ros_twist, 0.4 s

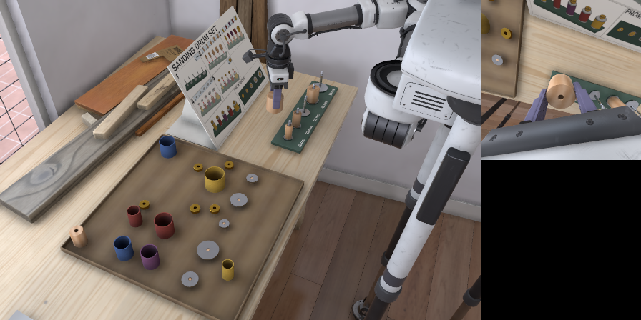R 585 -185 159, 0 1 -100, 53 -85 0, 48. Base. Camera 191 813 952, 32 -64 -70, -89 -46 1

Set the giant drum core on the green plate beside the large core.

twist: {linear: {x: -0.016, y: -0.282, z: 0.003}, angular: {x: 0.00, y: 0.00, z: 0.00}}
gripper: {position: 0.039}
cmd_vel: {linear: {x: 0.000, y: 0.000}, angular: {z: 0.000}}
